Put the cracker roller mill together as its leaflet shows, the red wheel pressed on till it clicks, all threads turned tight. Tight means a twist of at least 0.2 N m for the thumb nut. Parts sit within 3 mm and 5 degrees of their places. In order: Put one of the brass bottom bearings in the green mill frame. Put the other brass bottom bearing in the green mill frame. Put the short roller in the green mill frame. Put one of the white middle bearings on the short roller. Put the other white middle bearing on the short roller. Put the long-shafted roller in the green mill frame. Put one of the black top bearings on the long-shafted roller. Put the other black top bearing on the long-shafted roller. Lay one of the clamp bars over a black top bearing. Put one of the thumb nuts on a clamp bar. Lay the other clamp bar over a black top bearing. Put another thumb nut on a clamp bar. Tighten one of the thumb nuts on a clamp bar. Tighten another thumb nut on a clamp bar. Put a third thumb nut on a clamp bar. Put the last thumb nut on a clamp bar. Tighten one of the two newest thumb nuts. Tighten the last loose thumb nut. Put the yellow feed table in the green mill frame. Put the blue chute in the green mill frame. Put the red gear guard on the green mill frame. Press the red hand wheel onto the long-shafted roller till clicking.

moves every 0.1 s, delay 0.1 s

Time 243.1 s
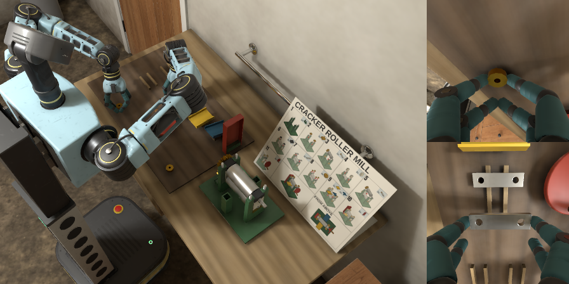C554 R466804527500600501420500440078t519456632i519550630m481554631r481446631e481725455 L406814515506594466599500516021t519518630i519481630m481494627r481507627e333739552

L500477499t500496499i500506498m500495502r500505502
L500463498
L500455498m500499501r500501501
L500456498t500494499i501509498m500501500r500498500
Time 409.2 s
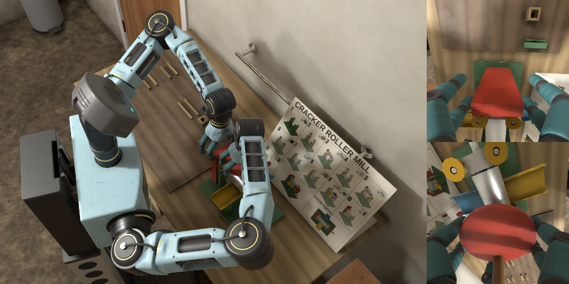C554 R521768425494598517405500469082t519451631i519550632m481552632r481449631e521712339 L505775445499600500578501563086t519551631i519449631m481457631r481543631e460709505

Ri503460495m503458495r503543494 L500499498
Ri503460495m503458495r503543494 L501499496499500500500
Ri503460495m503458495r503543494 L502500495
Ri503460495m503458495r503543494 L502501495
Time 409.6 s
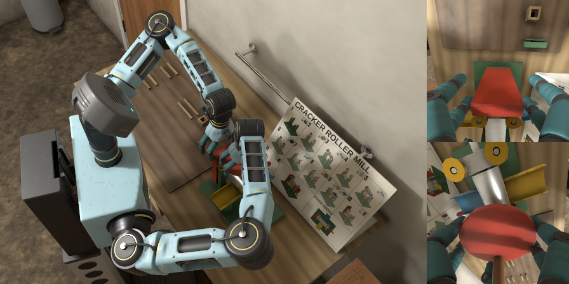C554 R521768425494598517405500469082t519451631i519550632m481552632r481449631e521712339 L505775445499600500578501563086t519551631i519449631m481457631r481543631e460709505

Ri503460495m503458495r503543494 L501503496
Ri503460495m503458495r503543494 L500505498
Ri503460495m503458495r503542494 L499506499
Ri504460495m504458495r503542494 L498507500
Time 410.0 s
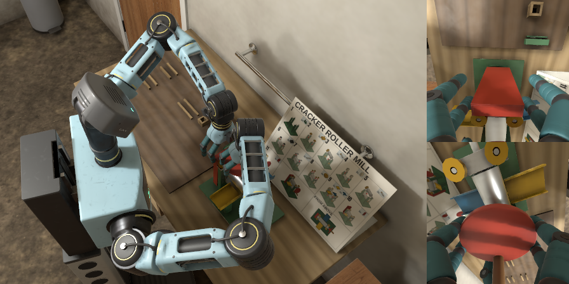C554 R521768425494598517405500469082t519451631i519550632m481552632r481449631e521712339 L506776443499600500578501563086t519551631i519449631m481457631r481543631e462709504

Ri504460495m504458495r503542494 L498507500
Ri504461495m504458495r504542495 L499505500
Ri504461495m504458495r504542495
Ri504461495m504458495r504542494
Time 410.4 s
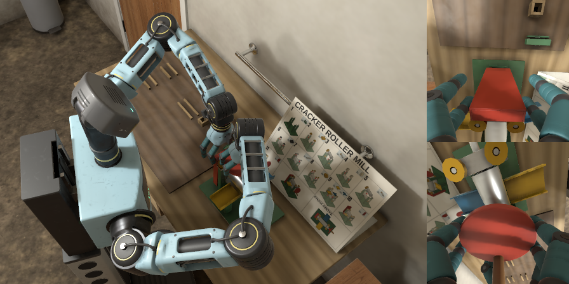C554 R521768425494598517405500469082t519451631i519550632m481552632r481449631e521712339 L506778443499600499578501563086t519551631i519449631m481457631r481543631e462710504

Ri504461495m504458495r504542494
Ri504461495m504458495r504542494
Ri504461495m504459495r504542495 L499499500
Ri504461495m504459495r504541495 L499497499500500499500
Rt499525499i504461495m504459495r504541495 L499495499
Rt499525500i504462496m504459496r504541496 L499497498
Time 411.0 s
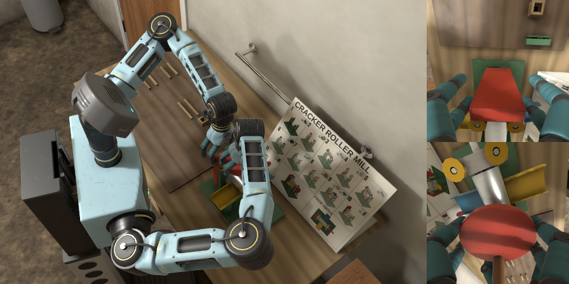C554 R521768425494598517405500469082t519451631i519550632m481552632r481449631e521712339 L506778443499600499578501563086t519551631i519449631m481457631r481543631e462710505

Ri504462496m504460496r504541496 L499501498
Ri504462495m504459495r504541495 L499505498
Rt499529498i504457493m504454493r504547492 L499506500
Rt499531498i504454492m504450492r504550491 L499507500
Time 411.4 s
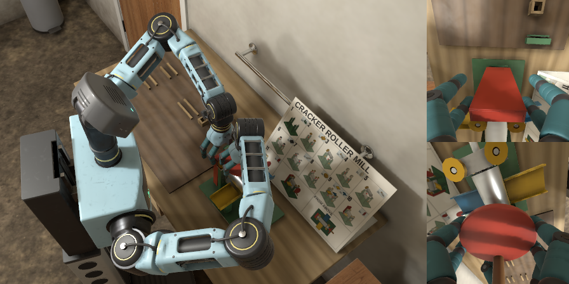C554 R521768425494598517405500469082t519451631i519550632m481552632r481449631e521712339 L506778443500600499578501563086t519551631i519449631m481457631r481543631e462710504

Ri504454492m504451492r504550491 L499507501
Ri504455492m504452492r504548491
Rt499530498i504455493m504453493r504548492 L498503500500499500500
Ri504456493m504453493r504547492
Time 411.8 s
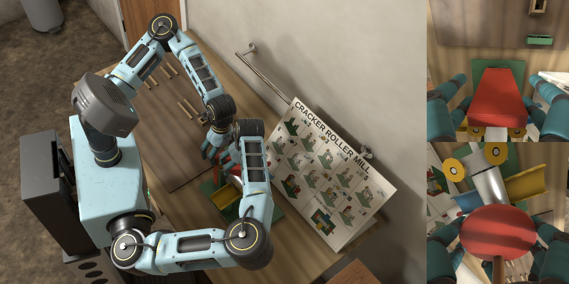C554 R521768425494598517405500469082t519451631i519549632m481551632r481449631e521712339 L506780443500600499578501563086t519551631i519449631m481457631r481543631e462711505

Ri504456493m504453493r504547492
Ri504456493m504454493r504547492 L499501500
Ri504456493m504454493r504547492 L499500500500500500500
Rt499529498i504457493m504454493r504546492 L499497500499500500500
Ri504457493m504454493r504546492 L499495500498500499500
Ri504457493m504454493r504546492 L500497499
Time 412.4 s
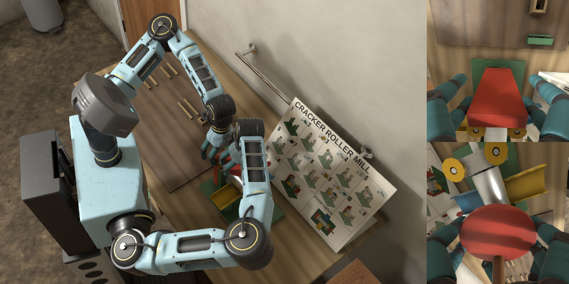C554 R521768425494598517405500469082t519451631i519549632m481551632r481449631e521712339 L506780443500600498577501563086t519551631i519449631m481457631r481543631e462711505

Ri504457494m504455494r504546493 L500501498
Ri504458494m504455494r504545493 L499505498
Rt499528499i504458494m504456494r504545494 L499506499
Ri504458494m504456494r504545494 L498507500
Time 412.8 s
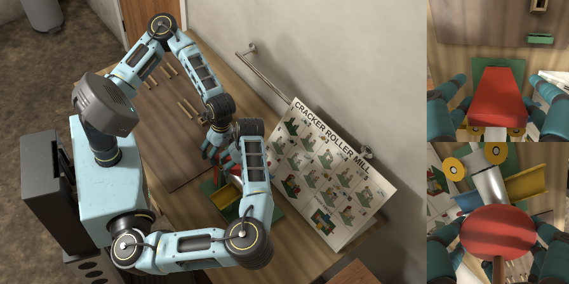C554 R521768425494598517405500469082t519451631i519549632m481552632r481449631e521712339 L506780443501600497577501563086t519551631i519449631m481457631r481543631e462711505

Ri504458494m504456494r504545493 L498508501
Ri504457494m504455494r504546493
Ri504457494m504455494r504546493
Rt499529499i504457494m504455494r504546493
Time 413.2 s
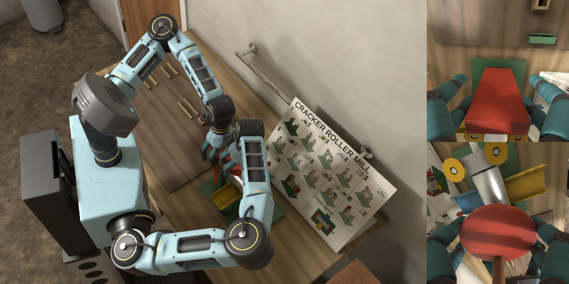C554 R521768425494598517405500469082t519451631i519549632m481552632r481449631e521712339 L506782443501600497577501563086t519551631i519449631m481457631r481543631e462712506

Ri504457494m504455494r504546493
Rt499529498i504457493m504454493r504546492
Rt499530498i504456493m504453493r504547492
Ri504456493m504453493r504547492 L498499501500500500500
Ri504456493m504454493r504547492 L498499501499500499500
Ri504456493m504454493r504546492 L497499502
Ri504457493m504454493r504546492 L497500502498500499500
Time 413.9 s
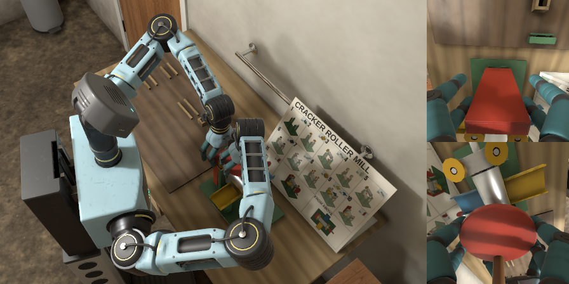C554 R521768425494598517405500469082t519451631i519549632m481551632r481449631e521712339 L506783443502600496577501563086t519551631i519449631m481457631r481543631e461712506

Rt499529498i504457493m504454493r504546492 L498502501e498499500
Ri504457493m504454493r504546492 L499505500
Ri504457494m504455494r504546493 L499506499
Ri504457494m504455494r504545493 L499506499
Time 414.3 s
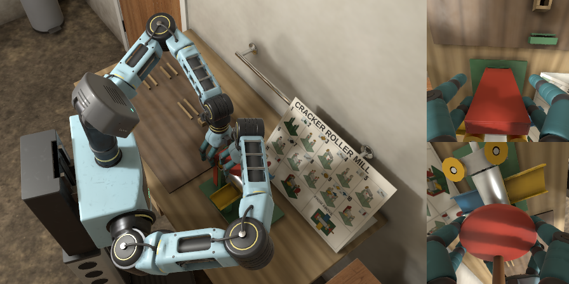C554 R521768425494598517405500469082t519451631i519549631m481551632r481449631e521712339 L505784444502600495578502563086t519551631i519449631m481457631r481543631e460712507

Ri505457494m505455494r504545493
Ri505458494m505455494r504545493
Ri505458494m505455494r504545493
Ri505458494m505455494r505545493
Ri505458494m505455494r505545493
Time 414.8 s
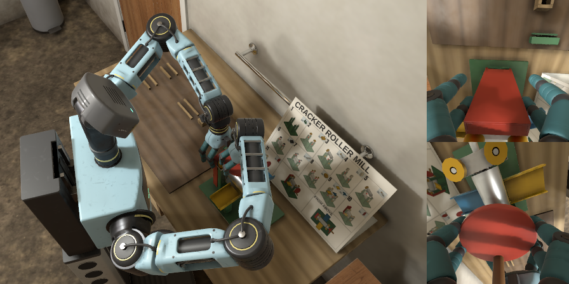C554 R521768425494598517405500469082t519451631i519549632m481552632r481449631e521712339 L505785444502600495578502563086t519551631i519449631m481457631r481543631e460713507

R501497497502502501500i505458494m505455494r505545494 L499501499m500501500r500499500
R505494491506508505500i505458494m505455494r505545494 Lm500501500r500500501
R510491482513515511500i505458494m505455494r505545493 Lt500502500i500498500m500499500r500502500
R517487472519523518500i505458494m505455494r505545493 Lt500504500i500496500m500497500r500504500
R523485463524530526500i505458494m505455494r505545493 L500495499501500500500t500503500m500496500r500504500
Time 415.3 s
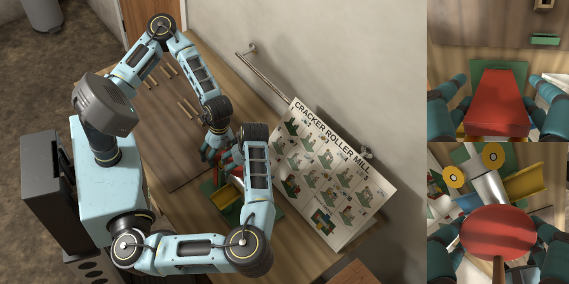C554 R523766423490597524403496477082t519451631i519549632m481552632r481449631e521714333 L505785444502600494578502563086t519551631i519449631m481456631r481544631e460713507

R527486457526533534500i505458494m505455494r505545494 L499485499i500499500
R528491455527533540500t498528499i505458494m505456494r505545494 L499472499i500501500m500493500r500507500
R529499454526531545500i505458494m505456494r505545493 L499457499
R529511455524527549500t499529499i505457494m505455494r505545493 L499446500m500495500
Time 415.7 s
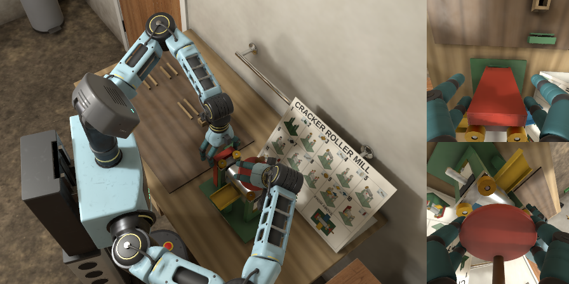C554 R532761410472576558409460508082t518451631i519549632m481552632r481449631e516726308 L505781444502600495578501563091t519554631i519446631m481451631r481549631e459711507

R530525456522522552500t499530498i505456493m505454493r505547492 L499441501
R528540459521517551500t499531497i505455492m505452492r505548491 L499445500
R525552463518512547500i505454492m505452492r505548491e501536506 L499455500
R520556470515507540500t499531498i505455493m505453493r505548492 L499468500
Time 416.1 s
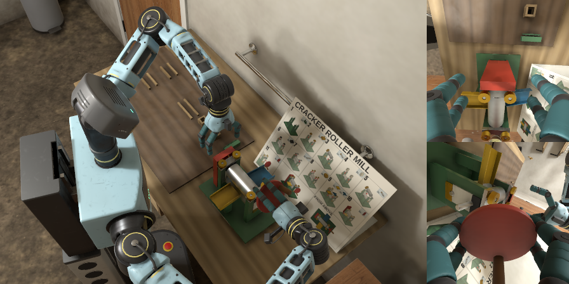C554 R543768394457533584456411512082t518451631i519549632m481551632r481449631e509741298 L505761444503600495577501563091t519554631i519447631m481447631r481553631e456705506

R514548478511504530500t499529498i505457493m505454493r505546492 L499483501
R508535487507501520500t499528499i505458494m505456494r505545493 L499493501
R502518495504500510500i505459494m505456494r505544494
Ri505459495m505457495r505543494
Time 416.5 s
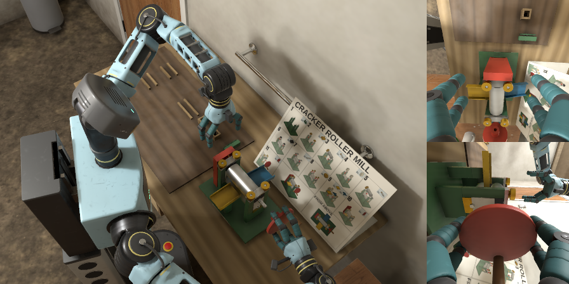C554 R550785385456501590497400500082t518451631i519549631m481551632r481449631e512752303 L506753444502600495578501563091t519554631i519447631m481447631r481553631e455703505

Ri505459494m505456494r505544493
R498499501t499529499i505458494m505455494r505545493
Ri505457494m505455494r505546493
Ri505457494m505455494r505546493
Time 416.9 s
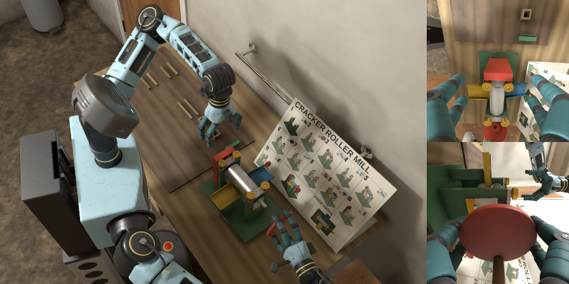C554 R550786385456499590500400499082t518451631i519549632m481551632r481449631e512754305 L505753444502600495578501563091t519554631i519447631m481447631r481553631e455703505

Rt499530498i505456493m505454493r505547492
R499498502t499531498i505455493m505453493r505547492 L498500502
Ri505456493m505453493r505547492
Ri505456493m505453493r505547492
R498499501t499530498i505456493m505454493r505547492
Ri505456493m505454493r505547492
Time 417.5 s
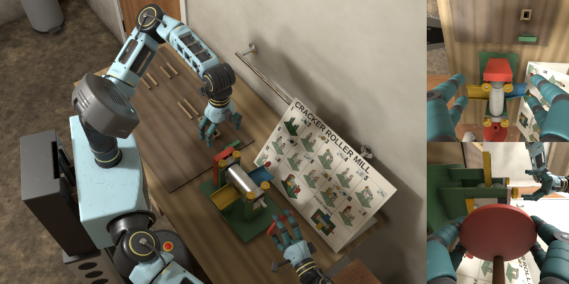C554 R550786385456499590500400499082t518451631i519549632m481551632r481449631e512754305 L505753444502600495578501563091t519554631i519447631m481447631r481553631e455703505

Ri505456493m505454493r505546492
R498499501i505457493m505454493r505546492
R494499507i505457493m505455493r505546492
R488499515i505457493m505455493r505546492
R484499519i505457494m505455494r505546493
R484499519i505458494m505455494r505545493
